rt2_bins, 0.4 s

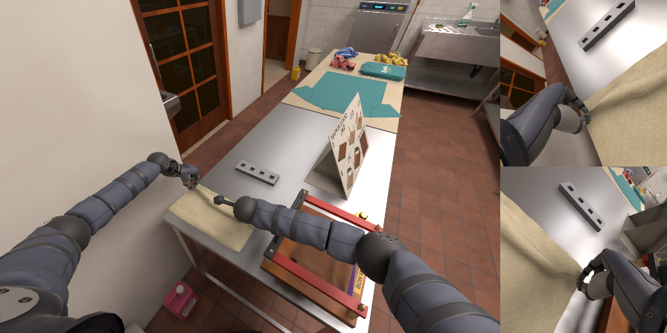R 508 91 20, -9 -4 -99, 98 -17 -8, 0, tips 15 39 123, 16 55 124, 7 45 66, -10 41 60, -21 40 54. L 604 389 20, -8 3 -100, -94 34 9, 0, tips 16 -39 123, 16 -55 124, 7 -44 67, -10 -41 58, -22 -41 53. Base. Head 14 45. Camera 129 20 689, 69 17 -71, 24 -97 0

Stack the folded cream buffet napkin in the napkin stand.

0 128 128 128 128 128 128 227 128 124 129 128 131 129 128 128 132 128 128 130 128 128 130 128 128 128 128 128 128 228 128 131 128 127 125 128 127 128 132 128 128 131 128 129 131 128 128 128 128 128
